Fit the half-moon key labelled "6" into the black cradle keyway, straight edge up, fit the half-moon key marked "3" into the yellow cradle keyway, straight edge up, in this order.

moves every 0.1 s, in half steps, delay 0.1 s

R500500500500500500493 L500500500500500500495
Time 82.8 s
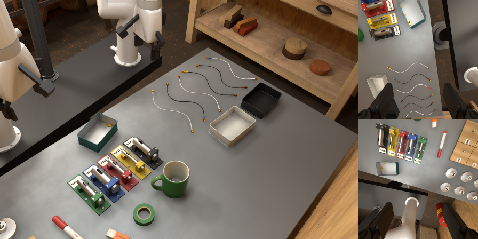C547 R423653388507600502457505410089e328620431 L490669473499600491441507580089e464611582

R507510510500508500500 L499502498500492504500
R515524524501520502481 L497506495499480512487
R528540542501536502500 L498512490498468519500
R538552555501548502480 L497516488497462523491
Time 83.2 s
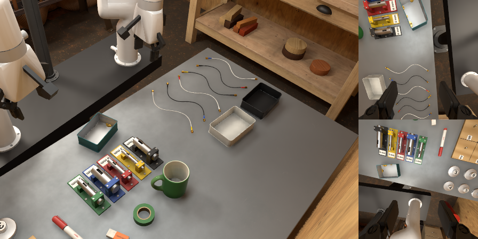C547 R425657392506600502449505414069e328620432 L490670472494599490433504574076e464611581

R545564565501556502500 L494518487496456526500
R547568569501560502480 L495518485495452528490
R545568570501562502500 L494518483496448530500
R548568570501562502481e524488513 L495518485497448532490
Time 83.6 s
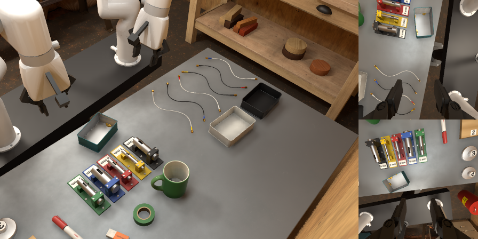C547 R433668403505600500422504437046e330618437 L489673469482597485416493553060e464611580

R548568570501562502500 L495518485494448531500
R549568572501562502480 L494518483494448531490
R549570572503562501500 L495518485494448531500
R548568570503562501481 L497518484494448531490
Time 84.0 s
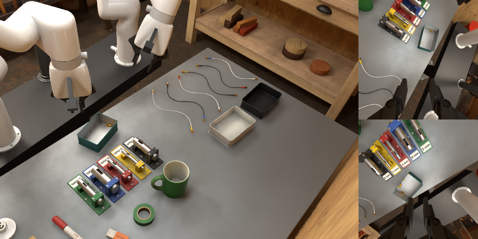C547 R444683420502600499402502483013e337615440 L488678465467590471406471515041e464611580

R548568570501560502500 L494518483496448530500
R548568570500560500500 L496518482496448530490
R543570564500554500500 L497518484495448528500
R536572554502546499500 L497518484494448529492
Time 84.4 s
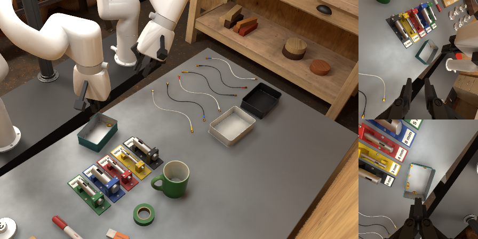C547 R454698434500600499403500526000e349612442 L487681462462581456415451482024e463611582

R525568535502530499500 L497516484495452528500
R511558515 L496516486496456526495
R503536503 L497512488497462521500
R500516500 L498512490497468517500
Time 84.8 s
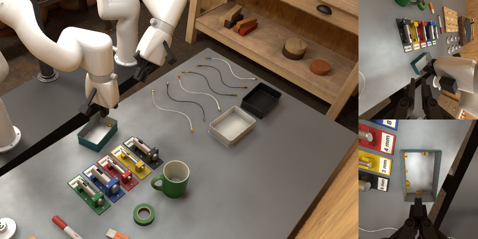C547 R458711440499600500410499543000e359611442 L486685459464573442437435457012e462612584

L498506492497478512500
R500500500500500500500
hold
hold
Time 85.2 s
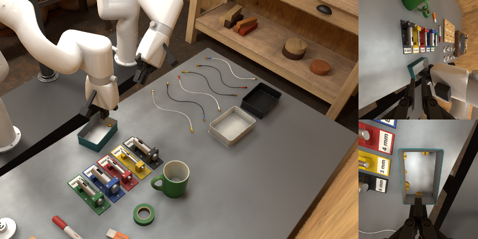C547 R458712440500600500410500543000e360611442 L486686457467570436448430451012e461612585

hold
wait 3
R498524501500502500500
R497548503
R495566503
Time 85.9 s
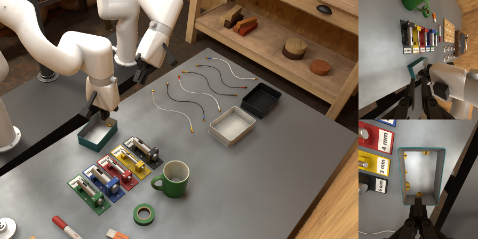C547 R459713440500600500410500543000e360611442 L486686458467570436448430451012e461612585

R499558503
R500546504
R503528505
R503512503
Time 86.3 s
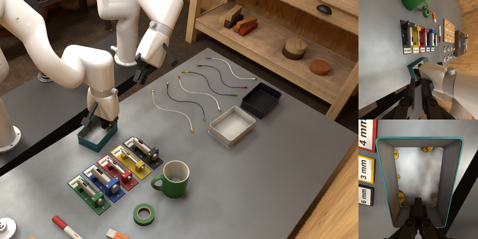C547 R458726441499600500410499544000e367610440 L486686457467570436448430451012e461612585

hold
hold
R497502499
R497502495
R496502491
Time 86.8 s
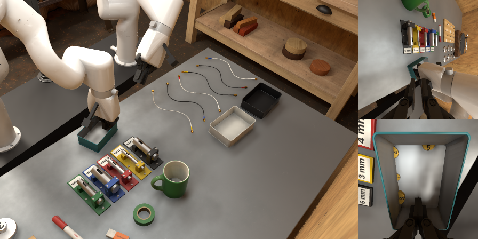C547 R458726441500600500410500544000e368610440 L486686457467570436448430451012e462612585

R495504489
R494504492
R494502492
R495498494
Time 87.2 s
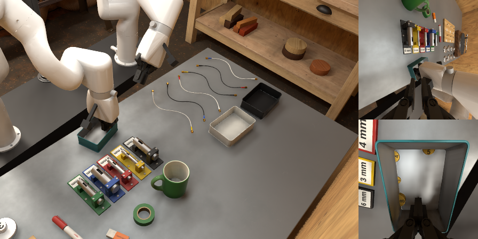C547 R458726439500600500410500543000e367610440 L486686457467570436448430451012e462612585

R497494497500500500523
R502492504
R505492506
hold
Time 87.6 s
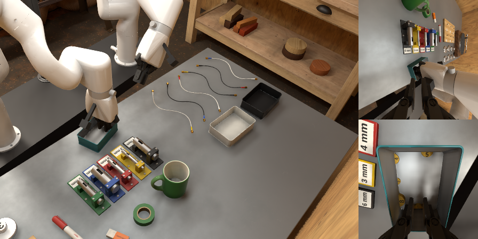C547 R457725439500600500410500543018e366610441 L486686457467570436448430451012e462612585

hold
hold
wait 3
R500506500
R498512501
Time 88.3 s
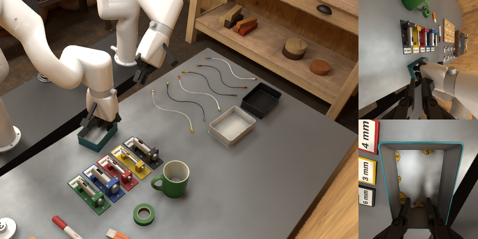C547 R458725440500600500410500543029e366610441 L486686457467570436448430451012e462612585

R497516499
R499512498
R499508498
hold
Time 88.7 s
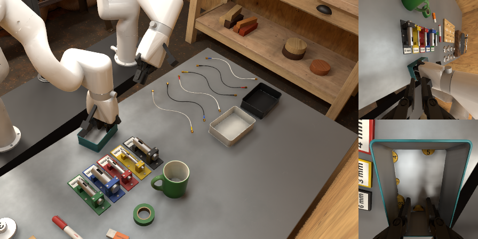C547 R457728440500600500410500543029e368610440 L486686457467570436448430451012e461612585

hold
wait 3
R498502501500502500488
hold
hold
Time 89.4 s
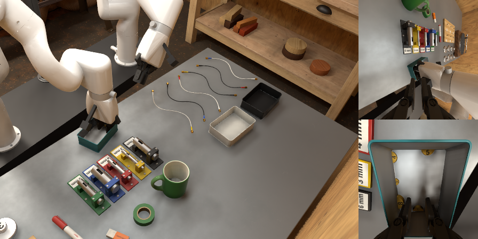C547 R457728440500600500410500544022e368610440 L486686457467570436448430451012e461612585

R500502500500500500493
hold
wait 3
R500496500
R500486500
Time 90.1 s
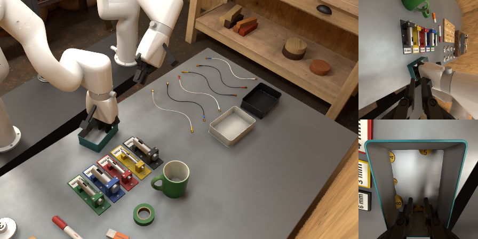C547 R457728440500600500410500544020e368610440 L486686457467570436448430451012e462612585

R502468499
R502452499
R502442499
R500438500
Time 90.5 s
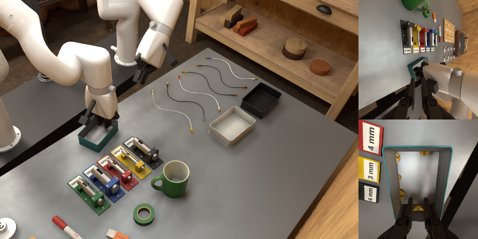C547 R457720439501600500410501544020e363610441 L486686457467570436448430451012e462612585

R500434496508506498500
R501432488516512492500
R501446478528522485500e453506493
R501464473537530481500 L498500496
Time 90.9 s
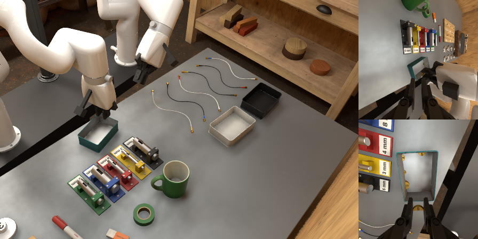C547 R457709438504600505412501548020e355611442 L486686457467570436448430451012e462612585

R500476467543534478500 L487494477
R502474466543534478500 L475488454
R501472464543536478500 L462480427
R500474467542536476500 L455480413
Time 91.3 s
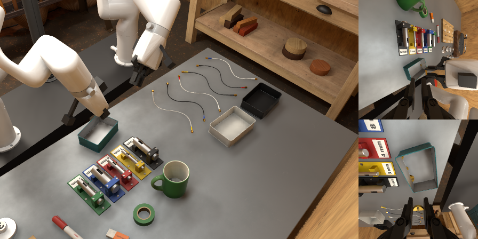C547 R457701431524592532427496568020e346613441 L482684451467570436448430451012e462611582

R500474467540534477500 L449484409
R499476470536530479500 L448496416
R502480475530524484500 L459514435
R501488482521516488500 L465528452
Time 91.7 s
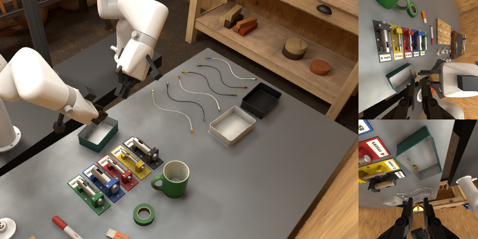C547 R458696426545577545442487580020e339615440 L474682435467570437447431451012e464610568

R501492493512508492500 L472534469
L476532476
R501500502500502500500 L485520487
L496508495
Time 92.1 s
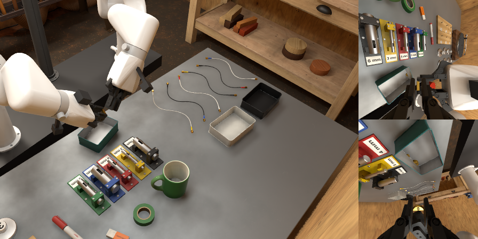C547 R458694423553569549447481583020e337615439 L467689427467570437447430451012e465611559

R500500500
hold
hold
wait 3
L494504501501496488500
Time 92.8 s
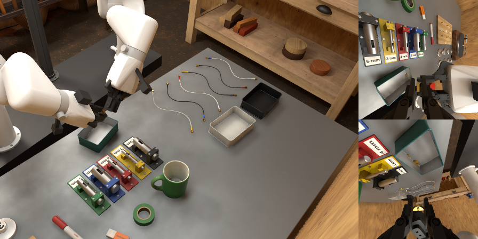C547 R458694423553570549448482583020e337615439 L466689427467570436448430451012e465611559

L487508500502492479500
L479510497499494483500
L487512495499496489500
L494510496
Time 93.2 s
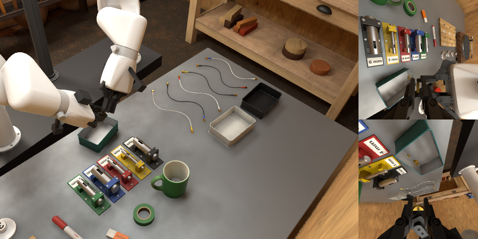C547 R458694423553570549448482583020e337615439 L464691426477572435443436449012e464611559

hold
hold
hold
hold
L500500500500500500488
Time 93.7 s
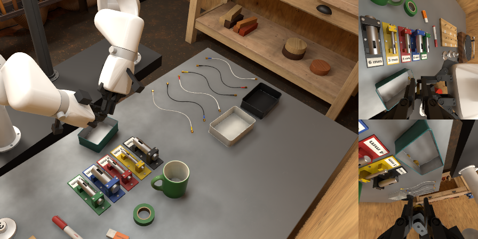C547 R458694423553570549448482583020e337615439 L463691426478573435442437449012e463611558

hold
hold
hold
hold
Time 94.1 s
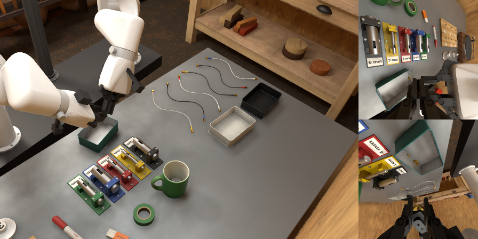C547 R458694423553570549448482583020e337615439 L463691426478573435442437449005e463611558

hold
R500500500500500500511
hold
hold
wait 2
